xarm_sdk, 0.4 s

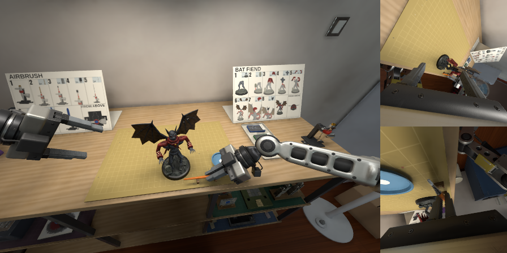R 352 -68 37, -10 75 -65, -99 -13 0, 8. L 363 278 196, 39 -59 -71, 38 -60 71, 85. Base. Head 0 40. Camera 125 0 454, 76 0 -64, 0 -100 0
right.set_servo_cartesian([351.7, -68.0, 37.1, 180.0, 49.1, -82.7])
right.set_gripper_position(59)
left.set_servo_cartesian([362.9, 277.6, 196.4, 135.1, -0.3, 33.0])
left.set_gripper_position(660)
base.move(0.0, 0.0, 0.0)
head.move(0.1, 40.2)

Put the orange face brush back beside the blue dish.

right.set_servo_cartesian([352.6, -68.3, 25.2, 180.0, 49.2, -82.8])
right.set_gripper_position(2)
